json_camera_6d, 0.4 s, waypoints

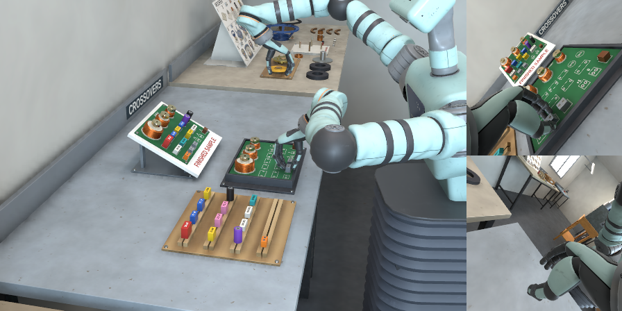R 150 -277 1937, -1 91 41, 100 2 -4, 39, tips 12 13 105, 18 65 105, 3 65 105. L 142 24 1525, 0 92 40, 96 12 -26, 10, tips 13 -26 105, 20 -50 105, 6 -49 106. Base. Camera 1538, 1 -91 -41
{"right": {"position": [0.150, -0.277, 1.937], "rotation": [0.044, -0.410, 0.911, 0.999, 0.023, -0.038], "gripper": 0.039, "thumb": [0.012, 0.013, 0.105], "index": [0.018, 0.065, 0.105], "middle": [0.003, 0.065, 0.105]}, "left": {"position": [0.142, 0.024, 1.525], "rotation": [0.290, -0.384, 0.877, 0.957, 0.120, -0.264], "gripper": 0.010, "thumb": [0.013, -0.026, 0.105], "index": [0.020, -0.050, 0.105], "middle": [0.006, -0.049, 0.106]}, "base": [0.000, 0.000, 0.000]}

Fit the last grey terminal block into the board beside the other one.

{"right": {"position": [0.150, -0.277, 1.937], "rotation": [0.044, -0.411, 0.911, 0.999, 0.023, -0.038], "gripper": 0.040, "thumb": [0.012, 0.013, 0.105], "index": [0.018, 0.065, 0.105], "middle": [0.003, 0.065, 0.105]}, "left": {"position": [0.142, 0.016, 1.519], "rotation": [0.290, -0.384, 0.877, 0.957, 0.121, -0.264], "gripper": 0.027, "thumb": [0.012, -0.019, 0.105], "index": [0.020, -0.059, 0.105], "middle": [0.006, -0.060, 0.105]}, "base": [0.000, 0.000, 0.000]}
